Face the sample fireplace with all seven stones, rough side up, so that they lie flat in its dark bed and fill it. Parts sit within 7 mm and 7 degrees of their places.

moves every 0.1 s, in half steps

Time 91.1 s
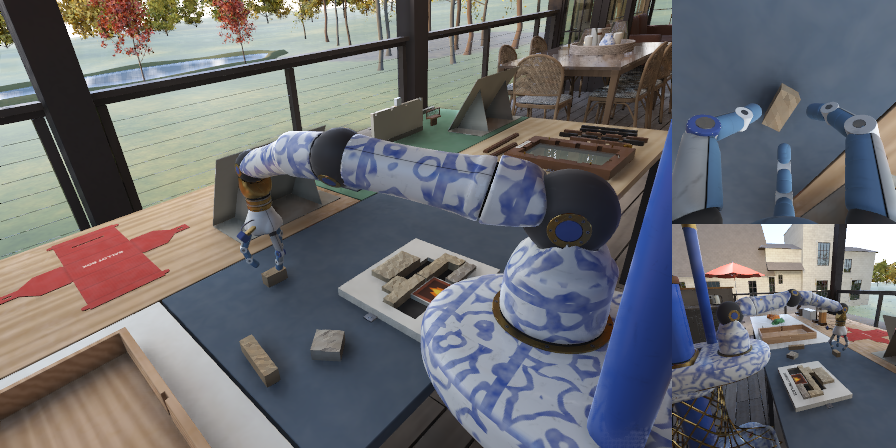C528 R443636468500600500436500577059t500463647i533519647m467519647e495555408

R500508497
R499518496502498499500t500503500i497499500m502498500
R499528496t500505500i496498500m504497500
R499530498t500505500i496498500m504497500
R500522500t500505500i496497500m504498500
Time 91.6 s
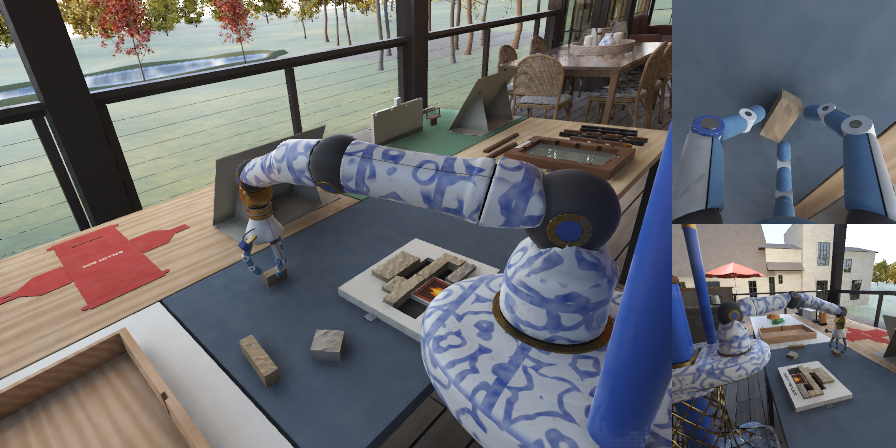C528 R443642468501600501435500576050t500468647i529517647m471516647e494558408

R500512500t500505500i496497500m505498500
Rt500505500i496498500m500501500
Rt500505500i496498500m499501500
Rt500505500i496498500m498501500
Rt500500499i496497500
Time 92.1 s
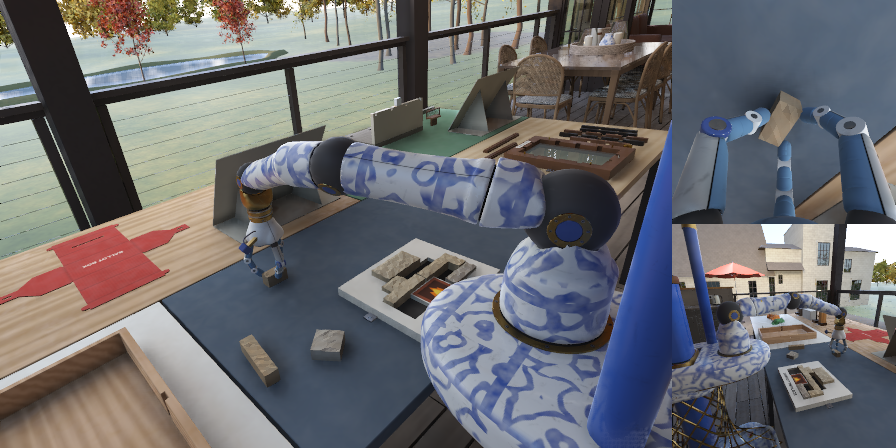C528 R443643467500600501435499576043t500474647i524515647m472517647e494558408

Rt500502499i497497499m504497499
Rt500506498i493495497m508495498
Rt500510497i491494496m512492496
Ri492494496m509494497
Rt500511496i493492496
